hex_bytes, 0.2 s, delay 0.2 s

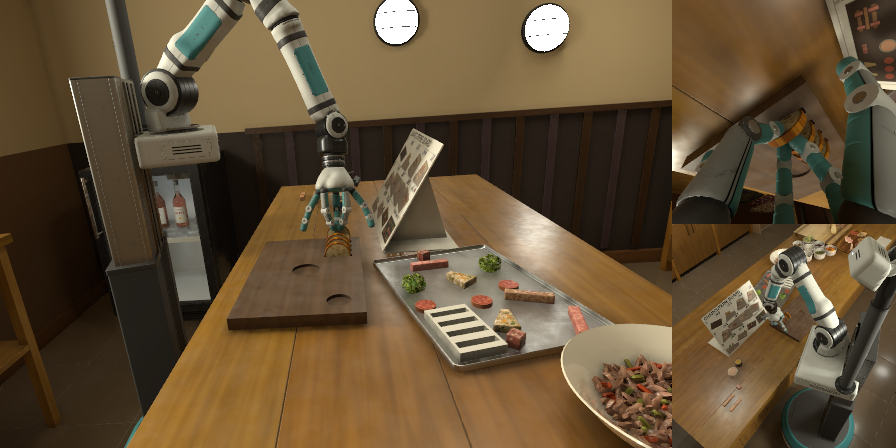R -19 334 1038, -1 96 -29, -2 -29 -96, 8, tips 0 -13 147, 89 -29 145, 8 10 146, -6 9 146, -90 -30 145. Base. Camera 402, -2 30 95, 100 7 0

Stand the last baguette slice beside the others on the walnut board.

7F58428319487F17FDFFF800800800800800800800800800800800800800800800800800800
